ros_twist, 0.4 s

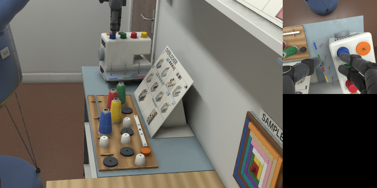R 640 172 303, -1 0 -100, -2 100 0, 42, tips 0 -33 177, 15 32 178, -15 31 178. Base. Camera 786 -1751 905, 1 90 -45, 100 3 8

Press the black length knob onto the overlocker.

twist: {linear: {x: 0.043, y: -0.133, z: 0.019}, angular: {x: 0.01, y: -0.01, z: 0.72}}
gripper: {position: 0.043}
thumb: {thumb_x: 0.000, thumb_y: 0.000, thumb_z: 0.000}
index: {index_x: 0.000, index_y: 0.000, index_z: 0.000}
middle: {middle_x: 0.000, middle_y: 0.000, middle_z: 0.000}
cmd_vel: {linear: {x: 0.000, y: 0.000}, angular: {z: 0.000}}
